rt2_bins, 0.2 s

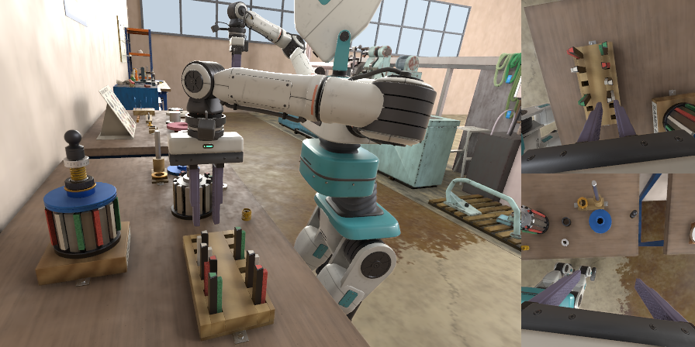R 350 -368 349, 0 0 -100, 0 -100 0, 128. L 455 359 133, 0 -1 -100, 98 18 0, 27. Base. Camera 446 897 419, -16 -93 -33, -99 15 6

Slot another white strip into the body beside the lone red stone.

0 128 128 128 128 128 128 0 130 133 115 128 128 128 202 128 128 128
